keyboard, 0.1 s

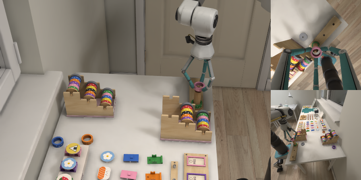R 224 991 1209, 0 100 0, 100 0 8, 36, tips 0 -23 198, 22 13 199, -21 13 199. Base. Camera 1115, -1 64 77, 100 2 0

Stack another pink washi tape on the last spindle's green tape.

> a2 f7 s1 x15
